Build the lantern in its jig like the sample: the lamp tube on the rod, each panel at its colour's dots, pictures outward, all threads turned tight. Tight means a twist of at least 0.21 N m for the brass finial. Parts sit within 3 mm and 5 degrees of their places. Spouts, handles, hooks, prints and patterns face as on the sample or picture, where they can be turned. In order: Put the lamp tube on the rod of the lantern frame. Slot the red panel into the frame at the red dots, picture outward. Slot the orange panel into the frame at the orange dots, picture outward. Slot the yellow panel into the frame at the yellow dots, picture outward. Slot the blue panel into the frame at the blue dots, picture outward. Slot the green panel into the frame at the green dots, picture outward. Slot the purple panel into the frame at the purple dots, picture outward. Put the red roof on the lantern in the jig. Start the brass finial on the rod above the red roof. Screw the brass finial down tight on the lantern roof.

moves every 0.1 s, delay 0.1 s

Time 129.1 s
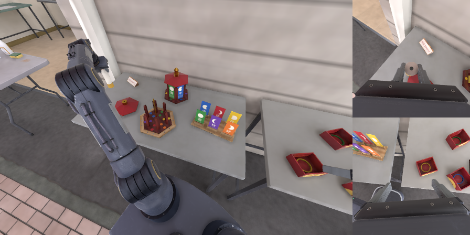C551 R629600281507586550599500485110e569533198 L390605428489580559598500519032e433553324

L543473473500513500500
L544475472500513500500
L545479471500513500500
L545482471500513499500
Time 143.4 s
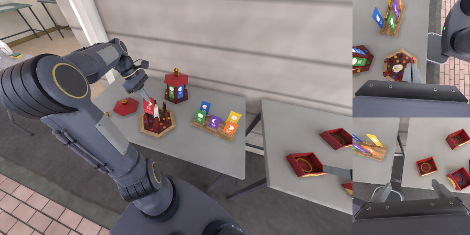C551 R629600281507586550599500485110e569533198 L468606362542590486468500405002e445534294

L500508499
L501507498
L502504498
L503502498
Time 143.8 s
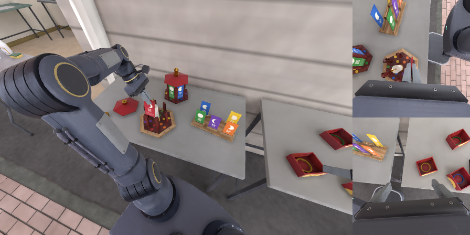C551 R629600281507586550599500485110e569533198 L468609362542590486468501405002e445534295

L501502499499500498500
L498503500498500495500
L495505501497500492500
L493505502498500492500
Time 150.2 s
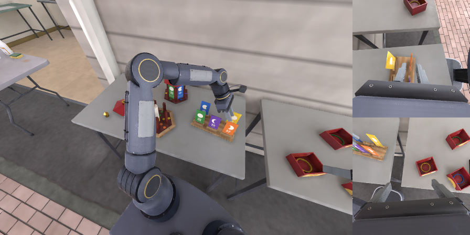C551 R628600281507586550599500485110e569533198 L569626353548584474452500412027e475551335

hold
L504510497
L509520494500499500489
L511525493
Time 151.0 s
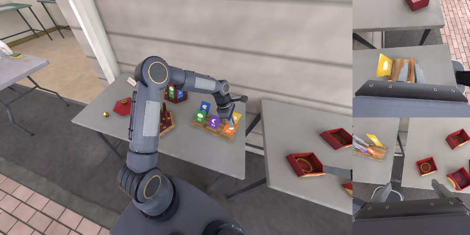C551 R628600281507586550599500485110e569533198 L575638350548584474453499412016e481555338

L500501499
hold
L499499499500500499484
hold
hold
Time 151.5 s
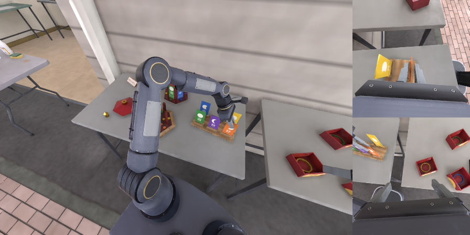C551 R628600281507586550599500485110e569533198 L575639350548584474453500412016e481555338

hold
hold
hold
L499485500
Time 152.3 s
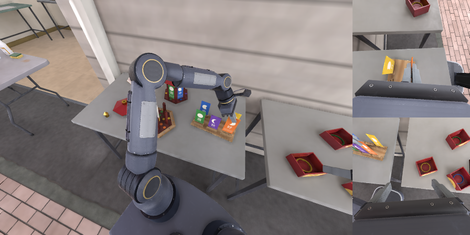C551 R628600281507586550599500485110e569533198 L572624350549585480462500408002e476547331

L459465504500482501500
L451472505500482501500
L447478506500481502500
L445482506500481502500
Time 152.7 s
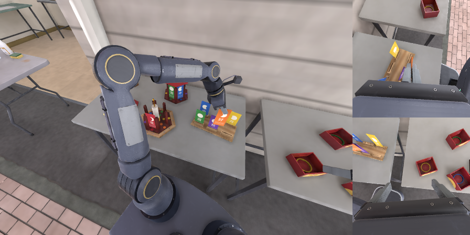C551 R628600281507586550599500485110e569533198 L555613352552585492484500401002e464539319

L445485506500482502500
L444488507500482503500
L444490507500482503500
L444491507500482502500
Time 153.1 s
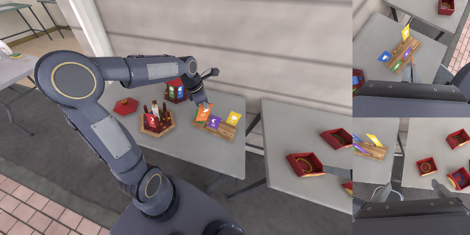C551 R628600281507586550599500485110e569533198 L533607355549587506511500401002e450534302

L443492508499482502500
L443493509499482502500
L441494511499481502500
L442496512499481502500
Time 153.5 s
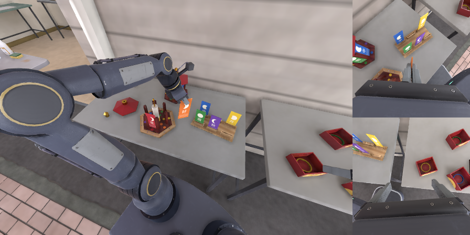C551 R629600281507586550599500485110e569533198 L505603359544588519541500409002e442533282

L446497514499482502500
L451498516500484502500
L459498517500486502500
L473499517499489502500
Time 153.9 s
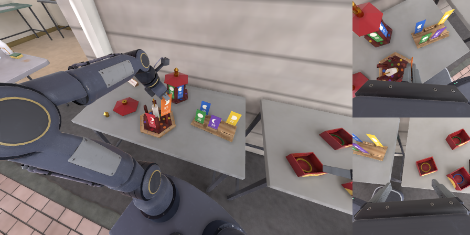C551 R629600281507586550599500485110e569533198 L487603364537589527559500419002e442533276

L486500515499493501500
L495500509500497500500
hold
hold
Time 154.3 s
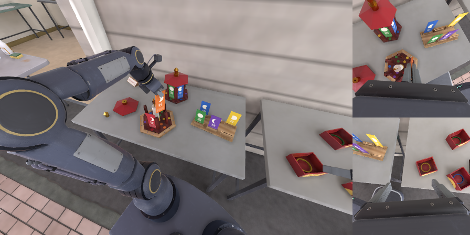C551 R629600281507586550599500485110e569533198 L481602369533590529566500425002e443533278

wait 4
L501499499
hold
hold
hold
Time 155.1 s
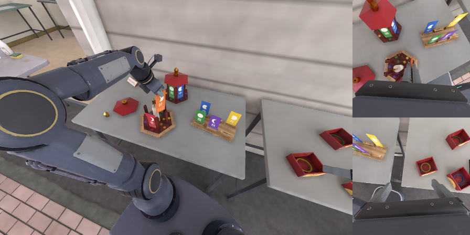C551 R629600281507586550599500485110e569533198 L482602369534590529566500425002e443533278

L500507499500499500500
L501514499
L501515499500499500500
L500511500
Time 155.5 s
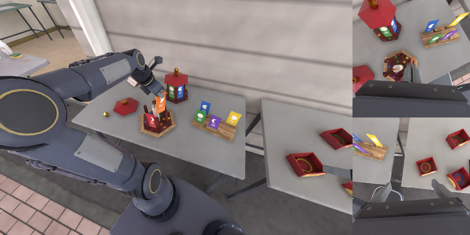C551 R629600281507586550599500485110e569533198 L482606369533590529567500426002e443533279

L500509500
L500507500
L501504501
L503502502
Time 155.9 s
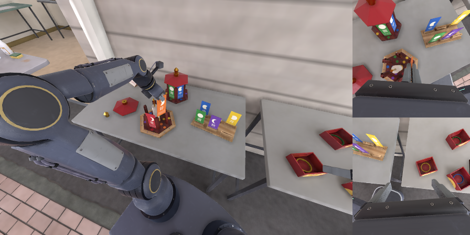C551 R629600281507586550599500485110e569533198 L482610370533590530567500426002e443532281

L501502501502500498500
L499503499504500495500
L497504496506500493500
L496505495506500493500
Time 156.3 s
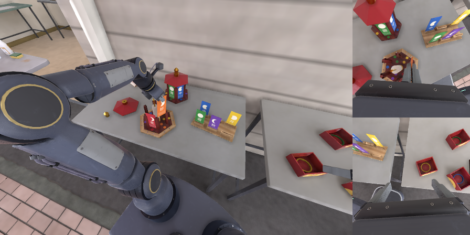C551 R629600281507586550599500485110e569533198 L482611369534589530567499426002e443532280

L497503497504500495500
L499500499502500498500
hold
hold
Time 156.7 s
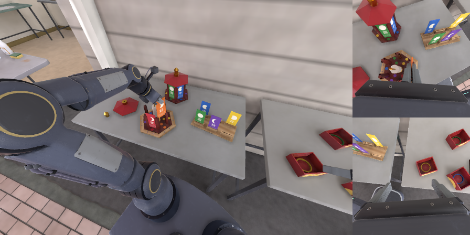C551 R629600281507586550599500485110e569533198 L481612368539585535567499426002e443533277

L499510499502500499500
L498521499502500498500
L499532499
L500535500
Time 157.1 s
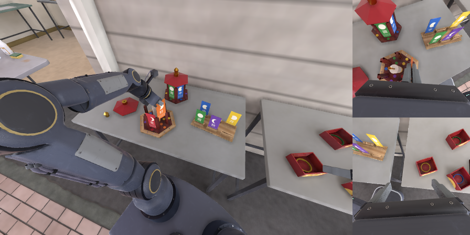C551 R629600281507586550599500485110e569533199 L480618368541584537567500426002e443533280

L500537500
L500535500
L501527500
L501518500
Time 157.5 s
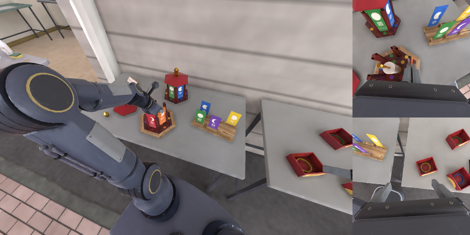C551 R629600281507586550599500485110e569533198 L480632368541584537567500426002e444533287

L501508500
L501503500
hold
hold
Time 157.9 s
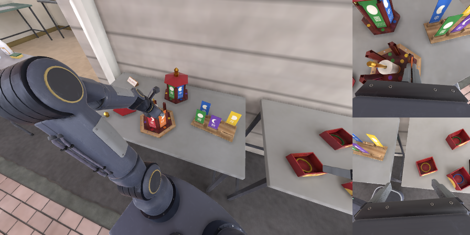C551 R629600281507586550599500485110e569533199 L480636368540584537567500426002e445533291

L500500500500501500516
hold
hold
hold
hold
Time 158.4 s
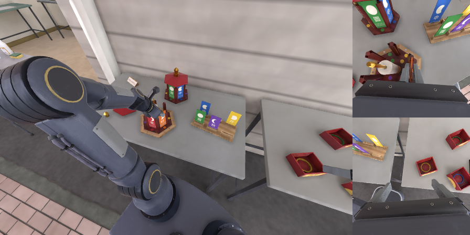C551 R628600281507586550599500485110e569533198 L480637368541584536567500426017e445533291

hold
hold
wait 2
L497486497
L497473495
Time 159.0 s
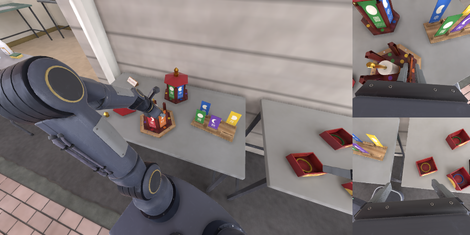C551 R629600281507586550599500485110e569533198 L480637368541584536567500426018e445533291

L508465496500505500500
L523467498500512500500
L540476500500517500500
L551486501500518499509
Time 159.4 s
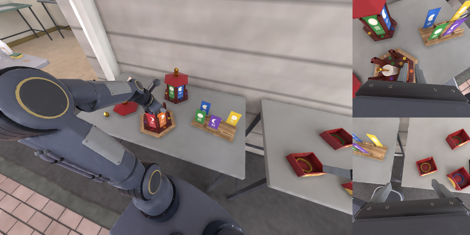C551 R629600281507586550599500485110e569533199 L484624367543584533561500421018e443533283

L557494502500519499500
L557497502501519499500
L558499501501520499500
L556501501500519499500
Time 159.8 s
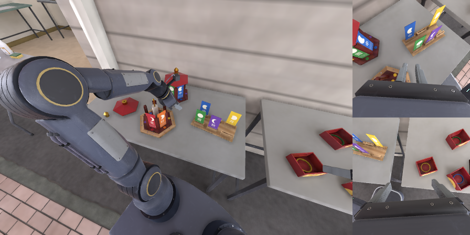C551 R628600281507586550599500485110e569533198 L506621367551584520537500407027e446533294

L555502501500519499500
L556503501500519499500
L555504501500519500500
L554505500501519500500
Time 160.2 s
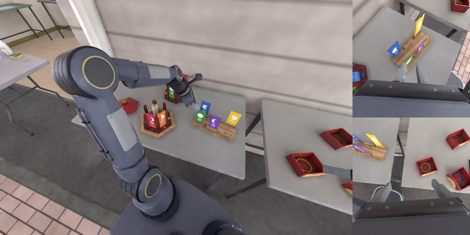C551 R628600281507586550599500485110e569533198 L530622368555583505510499400027e456536310

L555505500501519499500
L555505501500519499500
L555505501500519499500
L552505501500518499500
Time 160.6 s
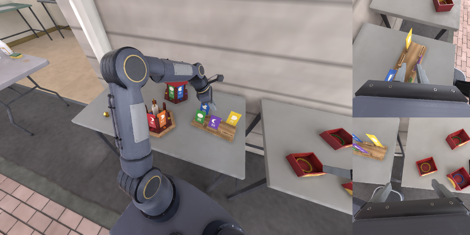C551 R628600281507586550599500485110e569533198 L556624369554583488478500402027e474546329

L548505501500517499500
L541504501500514499500
L530502500500510499500
L519500500501507500500
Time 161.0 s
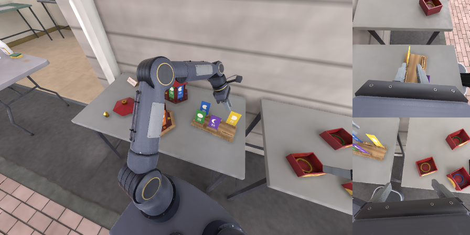C551 R628600281507586550599500485110e569533198 L573626370551583476458499409027e486554336

L508499500
hold
hold
hold
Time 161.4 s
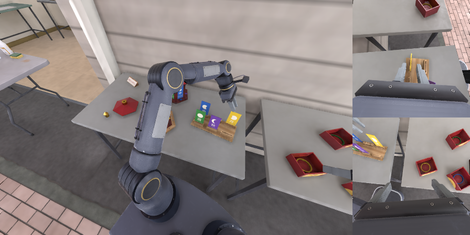C551 R628600281507586550599500485110e569533198 L579627370549583474453500412027e491558338

hold
hold
hold
L498499500
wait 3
L504510497499500499500
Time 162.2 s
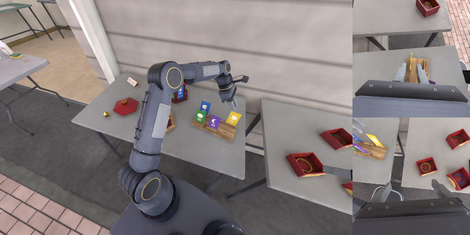C551 R628600281507586550599500485110e569533198 L578627370549583474453500412027e490557338

L509519494499500499489
L511525492
L511522493
L508518494
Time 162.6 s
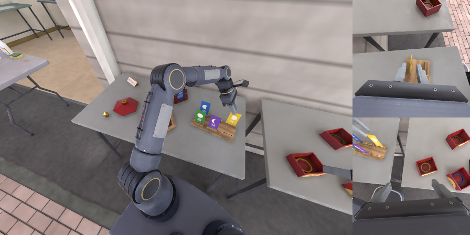C551 R628600281507586550599500485110e569533198 L582635368550582473453499412027e494561340

L505511496
L502505498
hold
hold
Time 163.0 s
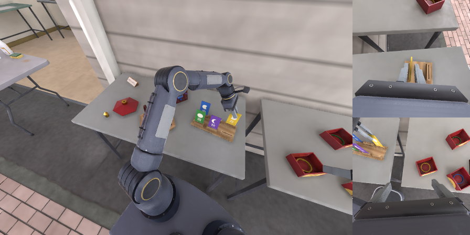C551 R628600281507586550599500485110e569533198 L584639367550582473453500412016e495563341

L499499500500500500484
hold
L499499499
hold
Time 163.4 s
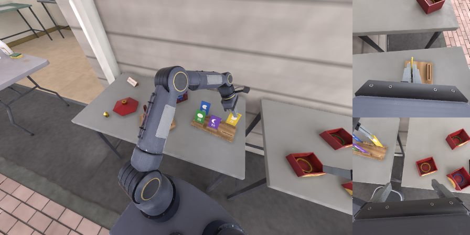C551 R628600281507586550599500485110e569533198 L584639367550582473453500412002e495563341

hold
hold
L499485499
L499471500500499500500
L498463501501493500500
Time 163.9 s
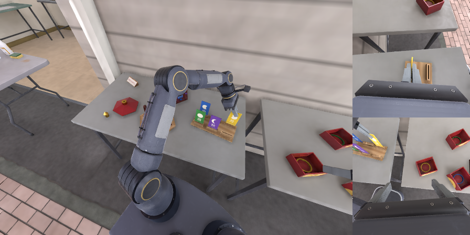C551 R628600281507586550599500485110e569533198 L584635367550582473453500412002e495562340

L497466501500486500500
L493467502500482501500
L489467503500481501500
L484468505501481501500
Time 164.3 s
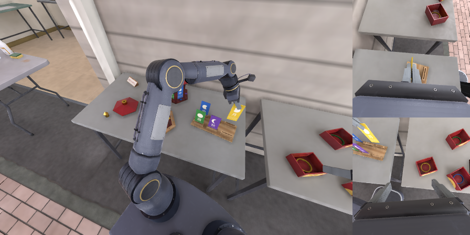C551 R628600281507586550599500485110e569533198 L583621368553583484472500404002e491553333

L480470505500481501500
L477473505500481501500
L474476506500481501500
L472478506500481501500
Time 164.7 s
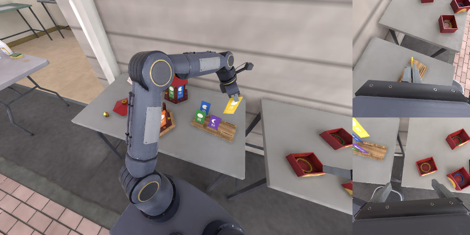C551 R628600281507586550599500485110e569533198 L574609370555584500500500400002e483543324

L469480506500481501500
L467483507500480502500
L467485507500481502500
L466487507500481501500
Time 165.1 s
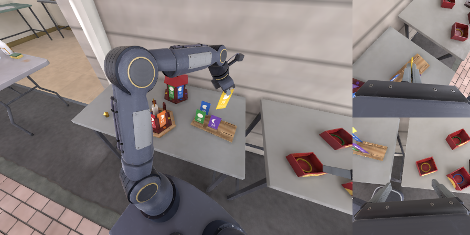C551 R628600281507586550599500485110e569533198 L560601374550585516531500405002e473536313

L464488507500480501500
L464490506500480501500
L464491506499480501500
L463493506499481501500
